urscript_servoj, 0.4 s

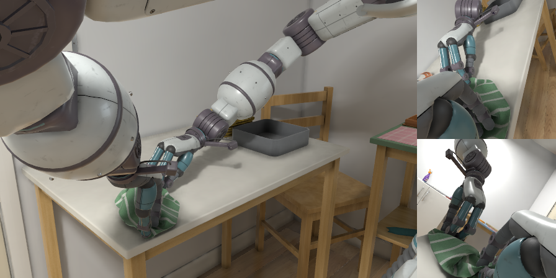R joints 87 28 -118 94 31 22 30, 537 156 31, 1 61 -79, 0 79 61, 0, tips 24 56 150, 33 71 154, 6 66 152. L joints 63 79 -89 123 63 -21 -7, 438 284 21, 3 -3 -100, -57 82 -4, 18, tips 21 -38 153, 30 -76 154, 6 -76 155. Torso joints 526. Camera -117 753 439, 61 -73 -30, -77 -64 0
servoj([1.5100, 0.4953, -2.0545, 1.6322, 0.5481, 0.3797, 0.5152]) # right
rq_move(255) # right
set_thumb([0.024, 0.056, 0.150]) # right
set_index([0.033, 0.071, 0.154]) # right
set_middle([0.006, 0.066, 0.152]) # right
servoj([1.0917, 1.3821, -1.5542, 2.1387, 1.0966, -0.3748, -0.1298]) # left
rq_move(217) # left
set_thumb([0.021, -0.038, 0.153]) # left
set_index([0.030, -0.076, 0.154]) # left
set_middle([0.006, -0.076, 0.155]) # left
set_torso([0.526])

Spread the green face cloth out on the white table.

set_thumb([0.026, 0.082, 0.137]) # right
set_index([0.029, 0.049, 0.144]) # right
set_middle([0.006, 0.059, 0.148]) # right
servoj([1.0884, 1.3792, -1.5550, 2.1352, 1.0916, -0.3699, -0.1277]) # left
rq_move(255) # left
set_thumb([0.023, -0.059, 0.147]) # left
set_index([0.030, -0.064, 0.151]) # left
set_middle([0.006, -0.069, 0.152]) # left
